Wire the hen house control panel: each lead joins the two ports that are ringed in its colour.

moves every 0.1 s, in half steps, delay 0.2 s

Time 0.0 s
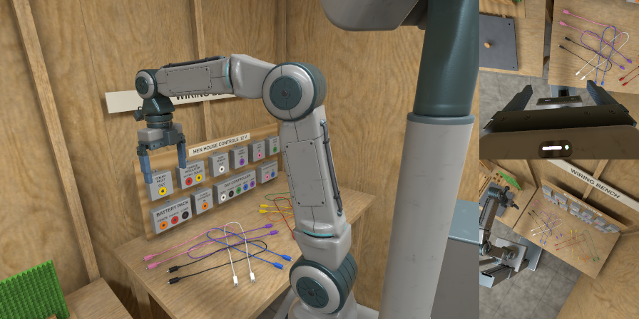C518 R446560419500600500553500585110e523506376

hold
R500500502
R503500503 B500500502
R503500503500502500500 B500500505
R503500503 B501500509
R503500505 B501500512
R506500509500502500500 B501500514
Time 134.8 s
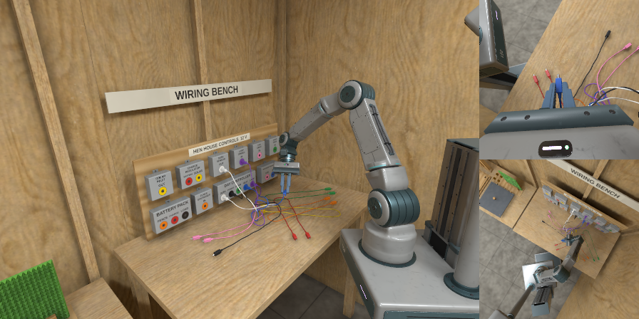C518 R541619514479582446407500536011e600521489

R517496599500558500500
R519496598500558500500
R519496598500560500500
R518496596502560500500
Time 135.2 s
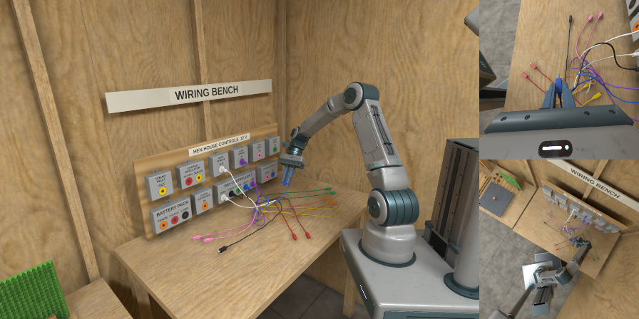C518 R544618531462582457425501566011e603523492

R516496597502558501500
R518494596502558501500
R519496598500560500500
R519496598500560500500
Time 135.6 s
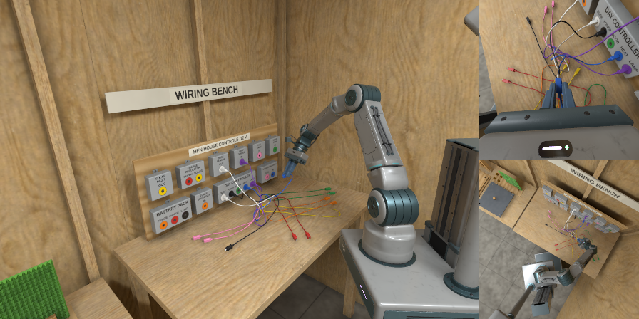C518 R547617551448582476458500591011e606524494

R517496599500558500500
R519494598502558500500
R518494596502558500500
R516496597502558500500
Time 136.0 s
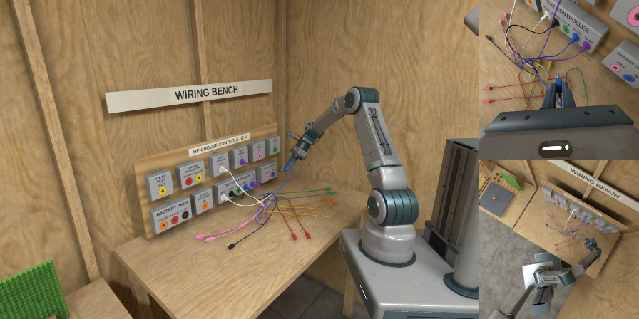C518 R551616571442582498498501600011e606527497

R517496599500560500500
R519498598500560500500
R518504596502558500500
R517520591502554500500
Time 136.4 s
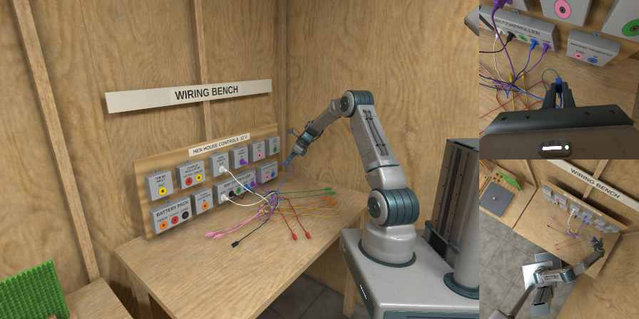C518 R555616593448582524543501590011e601531501

R510554565502538500500
R503584538500522500500
R493594520
R483588521
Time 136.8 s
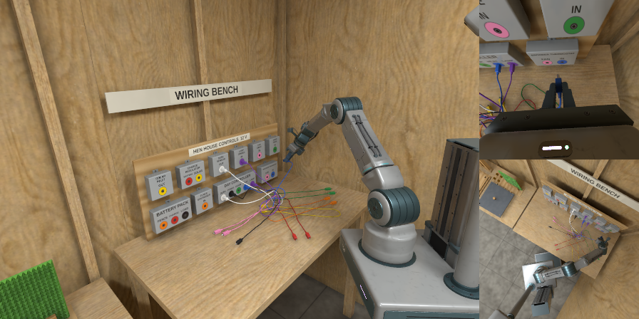C518 R557623609458582539569500573012e596539507

R471578526
R467566531
R470550528
R479534522
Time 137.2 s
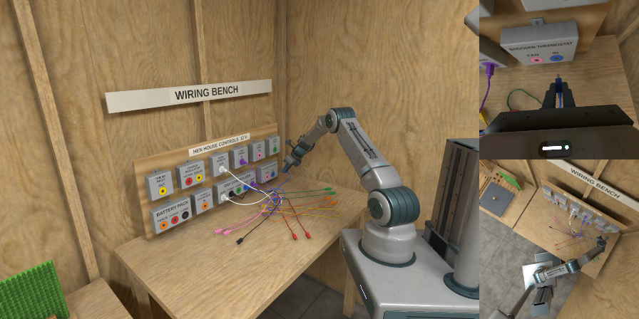C518 R554640613459582540570501571012e593550515

R488518511
hold
hold
hold
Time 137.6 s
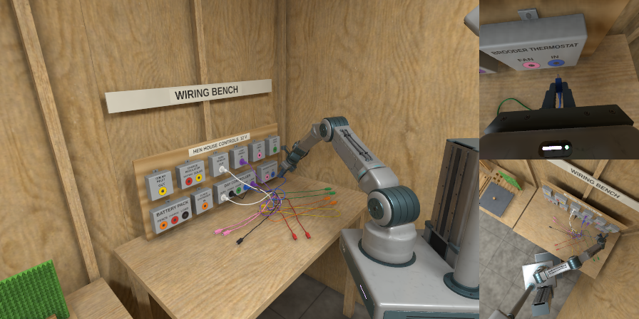C518 R550646617459582540570500571012e591556518

hold
R498498500
R495496503
R491496506
R490496509502500501500
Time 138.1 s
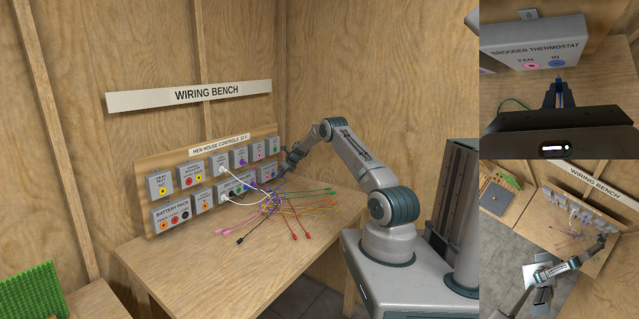C518 R549646617459582540570500571012e591556518

R492496508
R492498508
R492500508
R490500509
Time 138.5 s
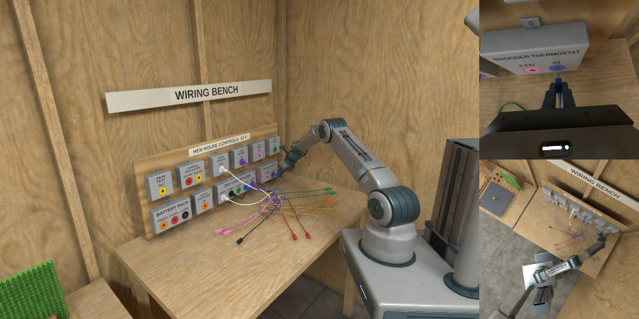C518 R547645619459581541570500571012e590557518

R492500508
R492500508
R492500508
R492500508
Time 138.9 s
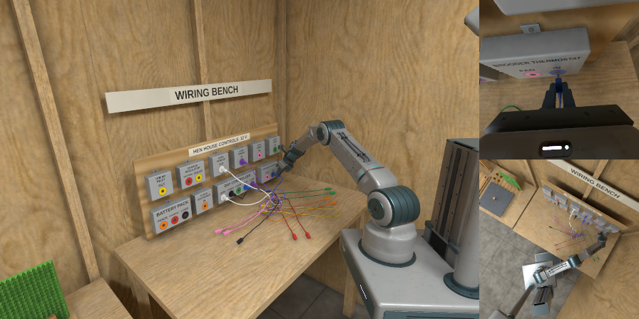C518 R546645621459581541570500571011e588560519

R490498511
R490496511
R489496513
R487498514
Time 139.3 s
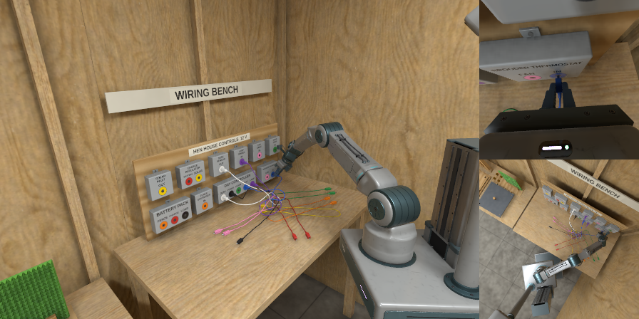C518 R544645622459582540570501571011e587562520

R485498516
R485498516
R484498518
R481498521
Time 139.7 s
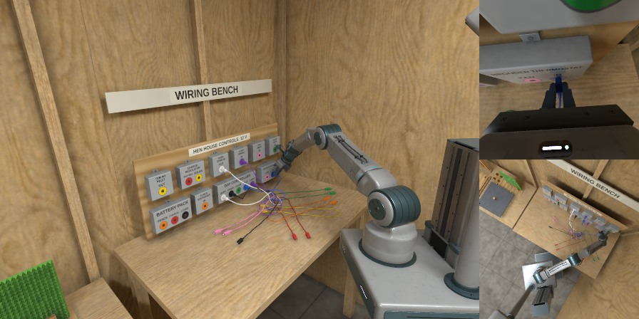C518 R544645623459582539570501571011e586564520

R499502502502500500500
R499500502
R499500502502500501500
R497500503
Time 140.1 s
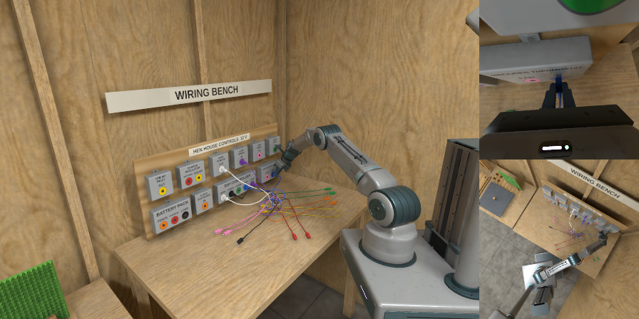C518 R544645623460583539570501571011e586564520

hold
hold
R498498500502500501500
R500498498
hold
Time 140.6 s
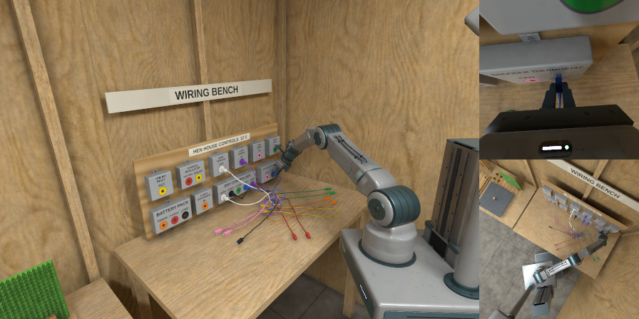C518 R544645623459582539570500571011e586563520

hold
R501498498500500502519
hold
hold
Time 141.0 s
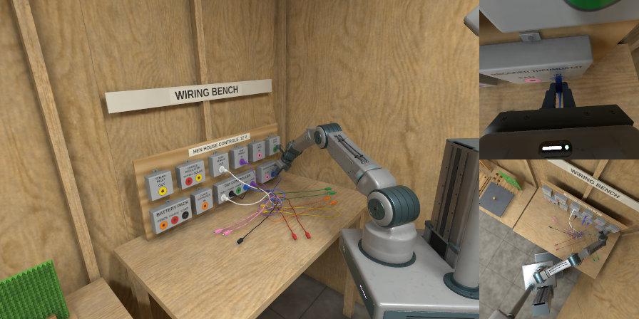C518 R544645623459582540570500571013e586563520

R500498500
R502496500
R505480497
R510460491
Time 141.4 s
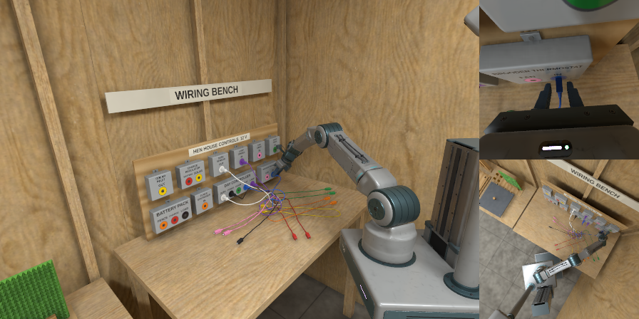C518 R544645622459582540570501571030e587562520

R517432485
R520412481
R523394478
R522390472
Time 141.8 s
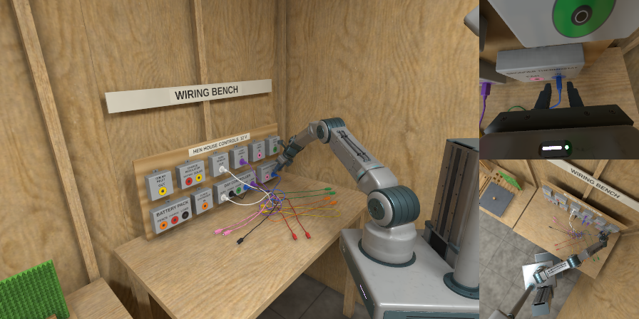C518 R547633620459582540570501571030e589553516

R512392458500494500500
R501404438500484500500
R481432416500472498500
R464462400500464498500
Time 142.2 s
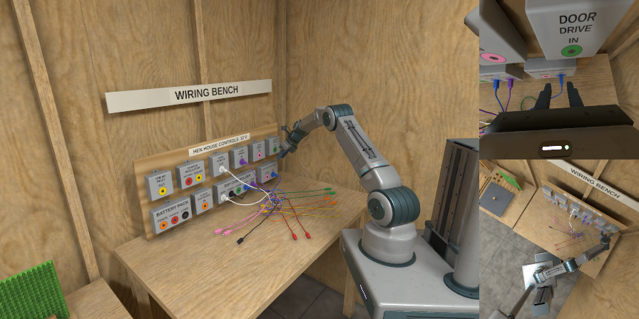C518 R549612612457581539567500574030e592538506

R449486389500458500500
R447496388500456500500
R449502387500456500500
R446504386500454498500
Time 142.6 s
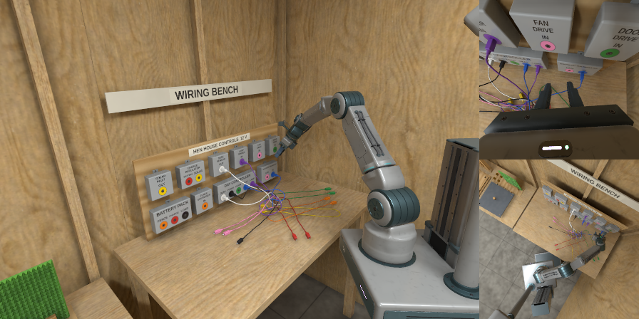C518 R541607591448581526545500589030e596527496

R444504386500454498500
R445502388498456500500
R447502388498456500500
R449502387500456500500
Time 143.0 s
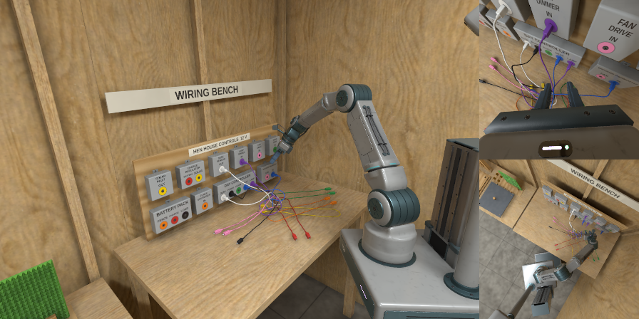C518 R532607571444582512519499598030e597523491

R447502388500456500500
R445502388500456500500
R445502388500456498500
R447502388500456498500
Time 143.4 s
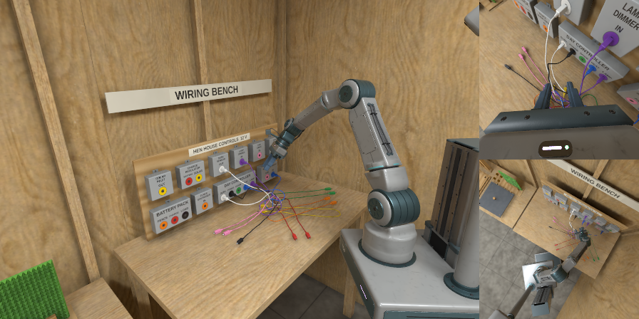C518 R520608545443582492485499599030e596519484

R447502390500456500500
R447502390498456500500
R447502390500456500500
R447502390500456500500
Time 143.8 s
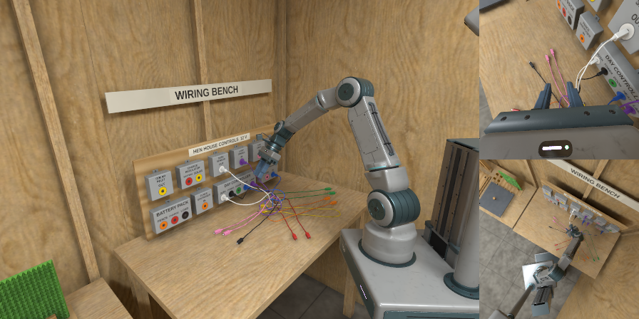C518 R509608523448582475456499590030e592517480

R447502390500458500500
R448504391500458500500
R449518395500458500500
R453536403500462500500
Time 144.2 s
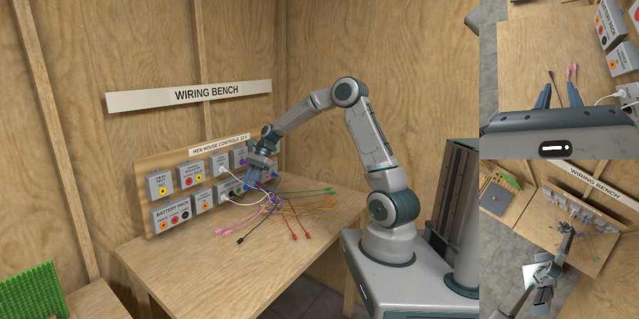C518 R499609501458582461431499572030e587517478

R463568427500470500500
R475592451500480500500
R488610476
R496614491
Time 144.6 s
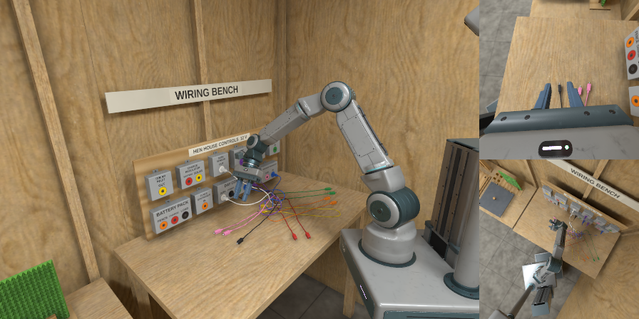C518 R491621485467582453417499556030e577523482

R500610500500500500500
R499598502
R499574502
R500550500
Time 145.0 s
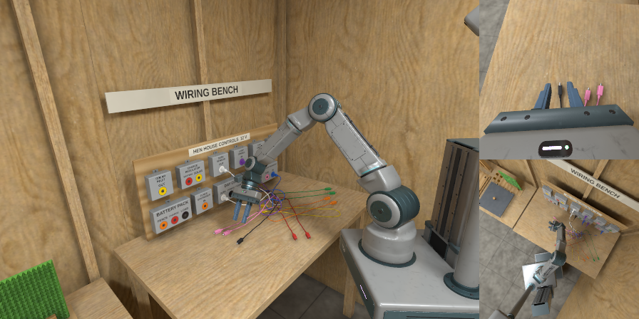C518 R491640484468582452416499554030e572531490

R502526500
hold
hold
hold
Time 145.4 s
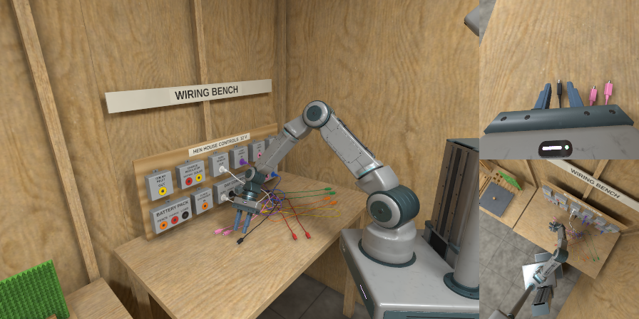C518 R491650484468582452416499554030e569538495

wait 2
R500504500
R500508500500502500500
R500512500
R500512500500502498500
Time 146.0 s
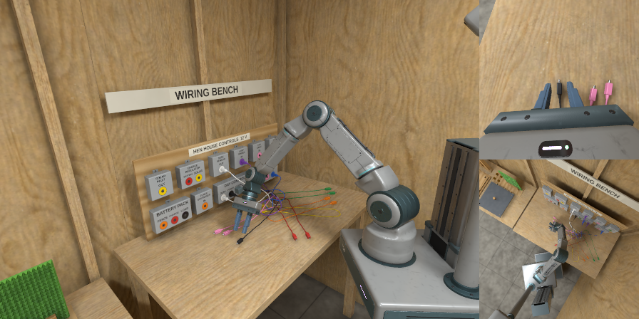C518 R491650484468582453416499555030e568538495

R500510500498502499500
R500510500
R500512502500502500500
R500512500500502500500
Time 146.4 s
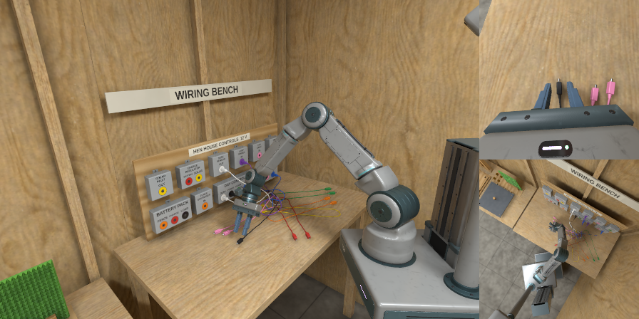C518 R491652484468582452417500556030e568540496

R500512500500504500500
R500510500
R500510500e493502498
R500510500500502498500
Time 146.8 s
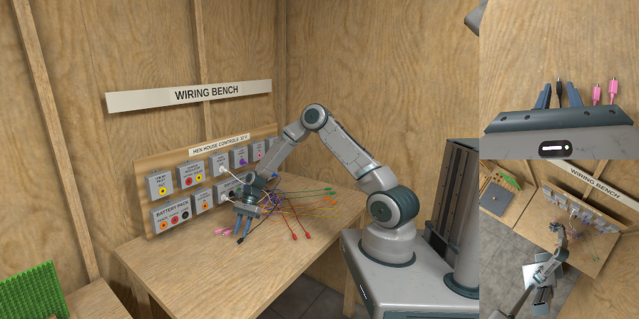C518 R491655484467582453418500558030e567541497

R500512500
R500512500
R500512500
R500512500
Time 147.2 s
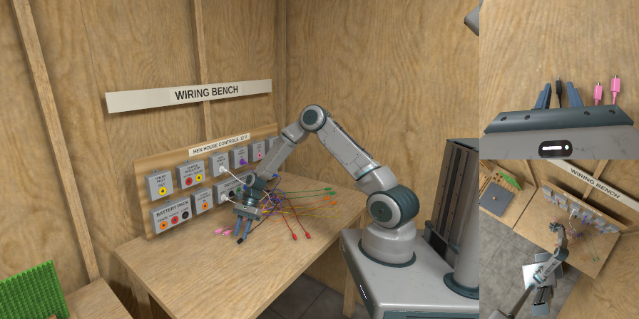C518 R491657484467582453419501558030e566542497

R500512500
R500512500
R500510500
R500508500
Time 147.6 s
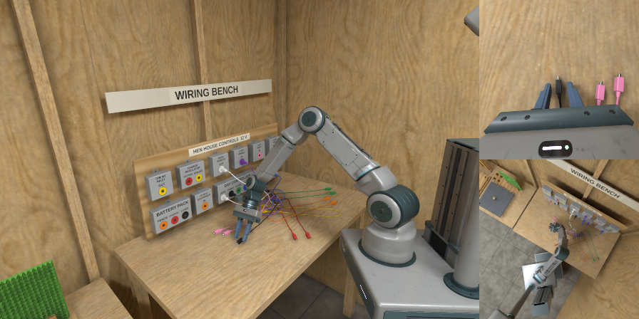C518 R491659484467582453419501558030e565544498

R500506500
R500506500
R500500500
hold
